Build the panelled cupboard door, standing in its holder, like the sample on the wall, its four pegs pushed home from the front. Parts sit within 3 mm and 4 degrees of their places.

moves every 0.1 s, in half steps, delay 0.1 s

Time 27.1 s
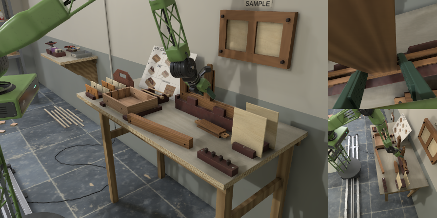C523 R552626575555570544562500422061e473474538

hold
hold
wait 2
R491498495
R483496486
R470492476497500499500
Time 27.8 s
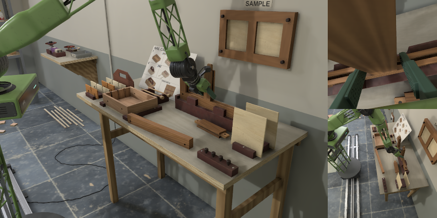C523 R551625575556570544562500422062e473474538

R462492467494498501500
R461492465487494499500
R468494466480490498500
R478496470473486499500
R488496468469482498500
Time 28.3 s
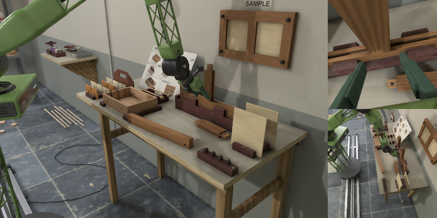C523 R543623566555574540565492425062e470468534

R500496465466482497500
R508496464466482497500
R514496466469480498500
R517496464470480500500
R517500464468478501500
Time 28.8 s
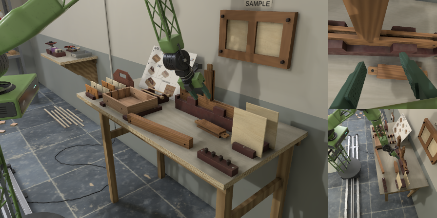C523 R543622557551582526576471443062e467463533

R518500466468478503500
R520506465471478504500
R520508465472476506500
R518512466473476507500
R518512466475476508500
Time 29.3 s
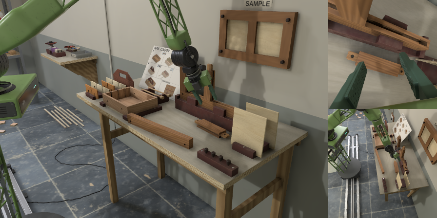C523 R548623548544589512587461470062e468464532

R516518467476476510500
R517520469477474512500
R516524471480472515500
R514526472483470516500
R512528473484468518500
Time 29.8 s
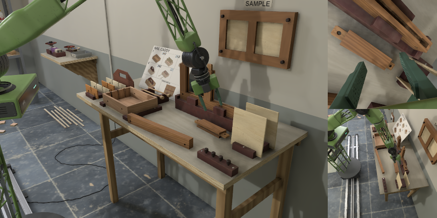C523 R552628540533594502594467500062e472469530

R511528476486468517500
R511528476490470517500
R511530476491470519500
R508532479493468518500
R506532484496468517500
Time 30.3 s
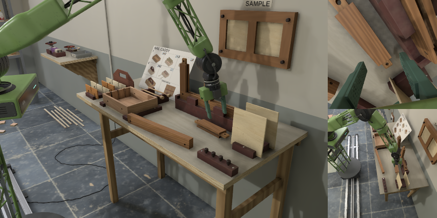C523 R555636533517599498594484530062e478479526

R502532488499470518500
R499532494501472517500
R499524498501478513500
R497514499501486508500
R498508501502492504500
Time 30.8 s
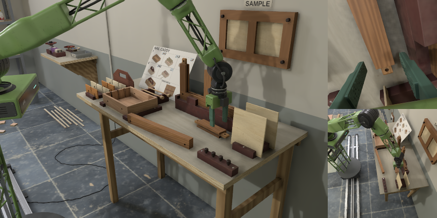C523 R555644530502600500584498554062e483489524

R500504500
R500500500500500500500
hold
hold
R500508500
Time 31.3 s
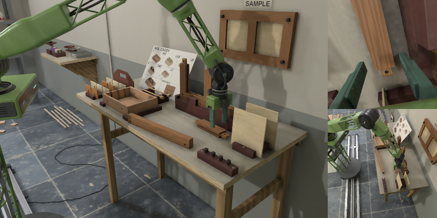C523 R555645530500600500582500557062e484490523

R499516498
R500528500
R498536501
R498540501
R500536500
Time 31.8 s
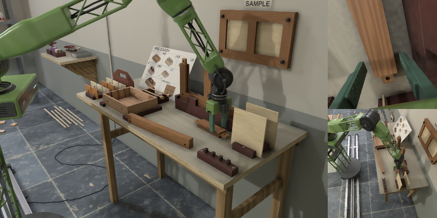C523 R555651530500600500582500557062e486494524

R500526500
R500516500
R500506500
hold
R500502500500500500460
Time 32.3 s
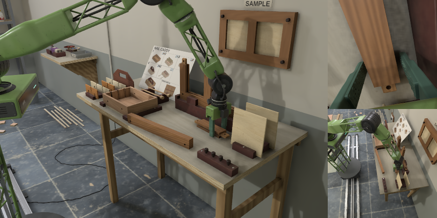C523 R555656530500600500582500557062e488499524

R500500500500500500460
R500500500500500500460
R500500500500500500460
R500500500500500500490
R500500500500500500490
